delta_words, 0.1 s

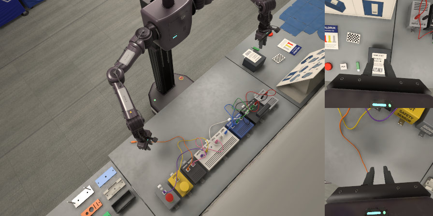R -218 1333 429, 16 98 -10, -28 -5 -96, 26. L 556 1225 1080, 17 97 -18, -74 0 -67, 29. Base. Camera 1438, -9 88 46, 99 10 0

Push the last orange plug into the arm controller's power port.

R left 37 down 11 away 19 tipaway 3 ccw 6 tipleft 11 L right 0 tipaway 0 B500500500
